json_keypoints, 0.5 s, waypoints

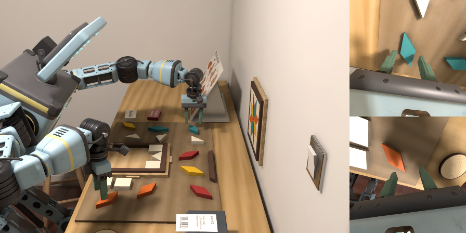R 368 -343 899, 1 0 -100, 47 -88 0, 52. L 696 249 879, -1 0 -100, -100 -1 1, 52. Base. Camera 594 -1408 1600, 1 92 -39, 100 -1 -1
{"right": {"points": [367.9, -343.3, 1019.0, 351.3, -311.2, 899.0, 385.7, -374.8, 899.1]}, "left": {"points": [697.0, 249.1, 999.5, 660.1, 248.5, 879.8, 732.3, 249.1, 879.2]}, "base": [0.0, 0.0, 0.000]}

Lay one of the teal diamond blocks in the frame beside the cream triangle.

{"left": {"points": [696.1, 247.8, 974.1, 659.4, 247.5, 854.3, 731.5, 248.0, 853.9]}, "base": [0.0, 0.2, 0.000]}
